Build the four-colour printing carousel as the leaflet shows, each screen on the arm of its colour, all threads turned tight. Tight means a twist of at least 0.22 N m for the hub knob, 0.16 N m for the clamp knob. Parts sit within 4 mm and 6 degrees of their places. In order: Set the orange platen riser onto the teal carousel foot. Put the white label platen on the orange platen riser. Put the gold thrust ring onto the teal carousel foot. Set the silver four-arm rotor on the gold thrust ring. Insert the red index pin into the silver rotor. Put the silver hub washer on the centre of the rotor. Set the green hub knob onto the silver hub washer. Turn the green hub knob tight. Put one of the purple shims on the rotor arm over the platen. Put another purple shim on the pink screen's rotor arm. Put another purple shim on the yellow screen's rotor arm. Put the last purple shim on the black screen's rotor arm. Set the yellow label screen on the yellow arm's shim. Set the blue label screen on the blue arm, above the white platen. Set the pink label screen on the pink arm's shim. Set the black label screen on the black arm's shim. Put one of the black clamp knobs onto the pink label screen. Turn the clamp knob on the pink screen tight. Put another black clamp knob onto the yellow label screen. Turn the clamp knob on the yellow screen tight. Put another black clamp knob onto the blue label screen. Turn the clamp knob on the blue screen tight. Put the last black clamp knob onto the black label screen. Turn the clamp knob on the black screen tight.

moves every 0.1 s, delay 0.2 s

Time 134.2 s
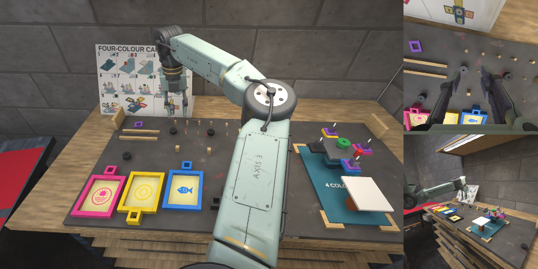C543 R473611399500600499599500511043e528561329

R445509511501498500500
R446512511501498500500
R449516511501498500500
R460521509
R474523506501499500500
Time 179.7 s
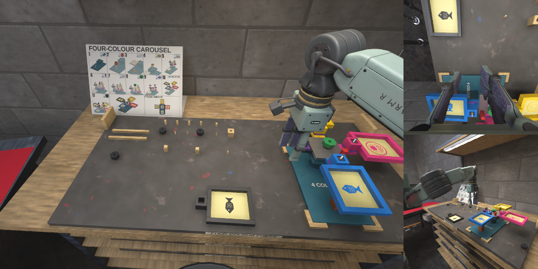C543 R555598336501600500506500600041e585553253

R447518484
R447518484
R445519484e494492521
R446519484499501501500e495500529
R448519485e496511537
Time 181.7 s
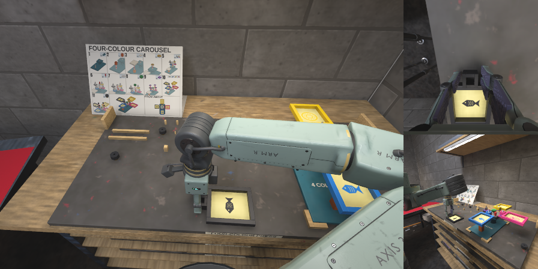C543 R497630319500600500507500600043e579556282

R500500500500499500460
R500500500500500500460
R500500500500500500460
R500499500500500500464
hold
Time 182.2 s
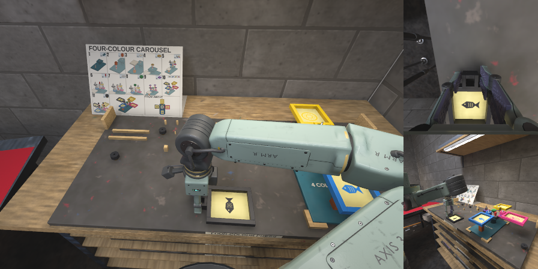C543 R497631319500600500506500600036e579557282

R500500500
hold
hold
hold
R508491503500507500500
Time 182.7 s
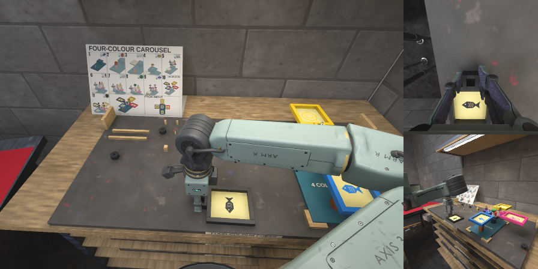C543 R497631319500600500506500600031e579557282

R516482507500516500500
R524478510500525500500
R528479512500532500500
R531480514500536500500e507496475
R532481514500537499500e508504480
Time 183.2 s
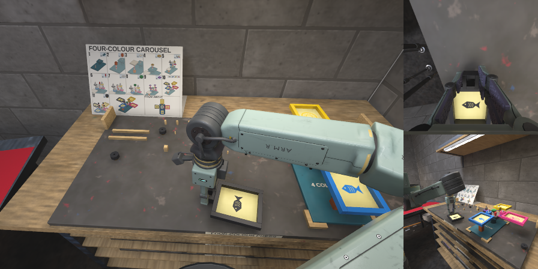C543 R504624322500600500531500595031e580554276

R533483514499536499500
R533484515500535499500
R534484515500536499500e503497484
R534484514500536500500e504505488
R533485515500536500500e502500490
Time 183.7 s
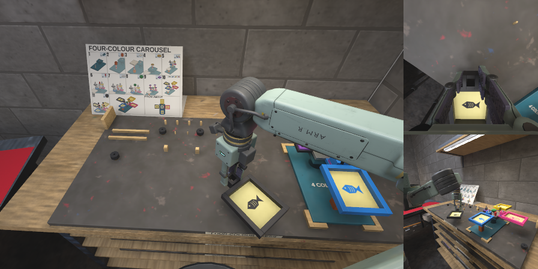C543 R521615329500600500583500556031e583552265

R533484515500536499500
R533484514500536499500e499495494
R533484514500536499500e502503496
R533485514500536500500
R533485514500535499500
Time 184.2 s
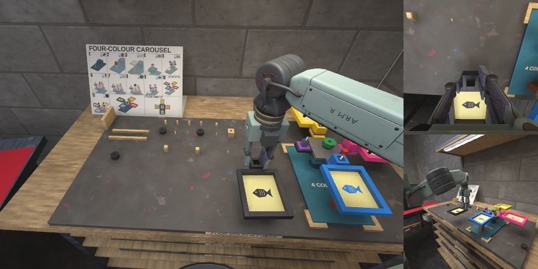C543 R538607336500600500600500495031e584551259

R533484514500536499500
R533484515500536500500e497494503
R534484515500536500500e500503506
R533485514500536500500e499500507
R534484514500537499500
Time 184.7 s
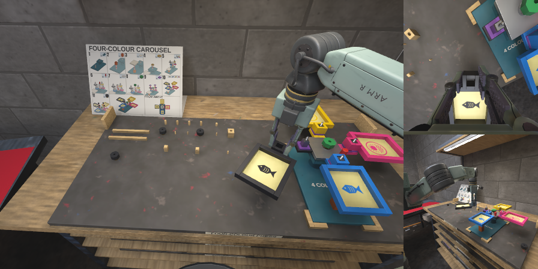C543 R555599344499600500577501436031e583548258

R533484515500536499500
R534488515500536499500
R533494515500534500500
R529504513500530500500
R522510509500523499500
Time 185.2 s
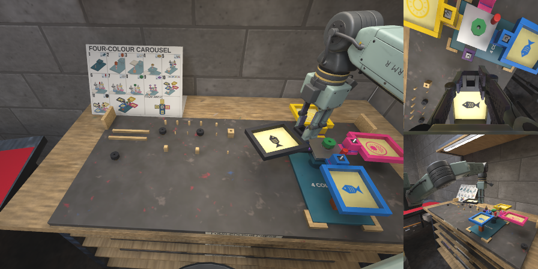C543 R572592351500600500522500402031e581545262

R512509505500513499500
hold
R500500500
hold
R500501500
R501504499
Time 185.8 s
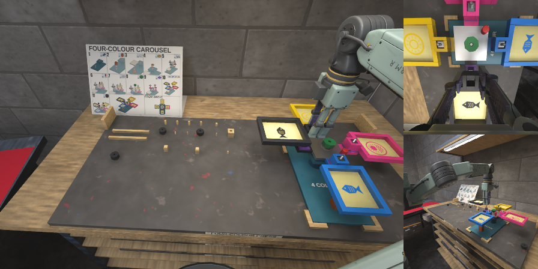C543 R580595355500600500495500400031e580544265

R501508499
R501510499
R500511500
R499512500
R499512500
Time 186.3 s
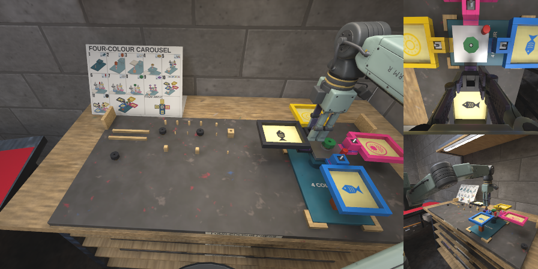C543 R581598354500600500495500400031e581546265

R500512500
R500512500
R500512500
R500511500
R500506500
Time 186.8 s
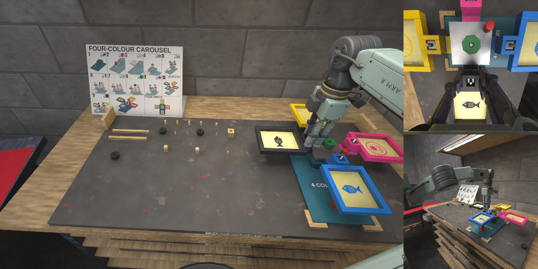C543 R580604354500600500495500400031e582548264

hold
hold
R500500500500500500510
R500500500500500500509
hold
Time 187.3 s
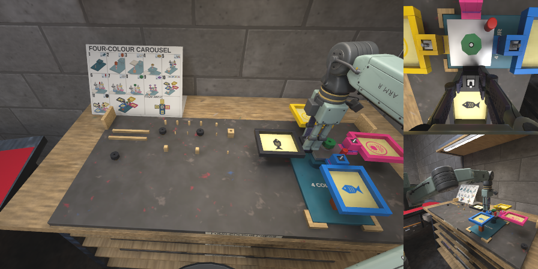C543 R580607354500600500495500400031e582549264

hold
hold
R500493500
R500485500
R499479501
R496478501
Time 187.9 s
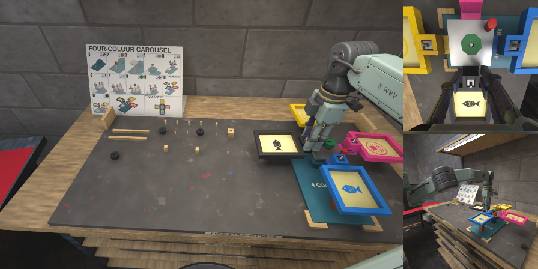C543 R580606354500600500495500400040e582549264

R483477506500498500500e497498508
R468477511500497500500e497503515
R455486515500496500500e495502521
R449495517500495500500
R447503517500495500500
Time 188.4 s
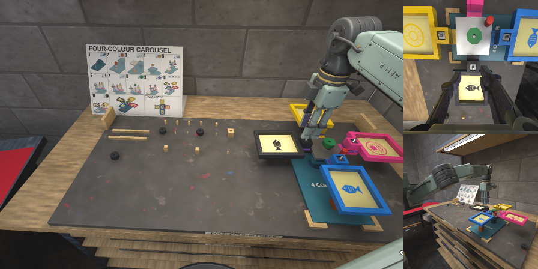C543 R574594357500600500497500400040e580547268

R447506518500495500500
R446508518500495501500
R447508518500495501500
R448508517500495500500
R447509517500495500500
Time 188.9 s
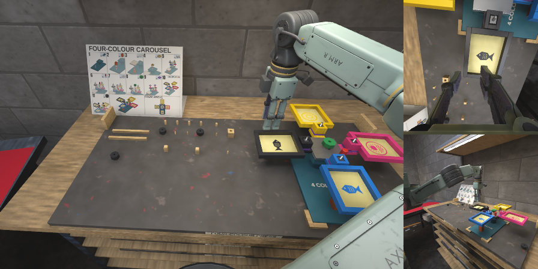C543 R547595366500600500506500400040e575546281

R446511518501495500500
R448513517501495501500
R449514517500495501500
R449514517500495501500e475510534
R448515518500495500500
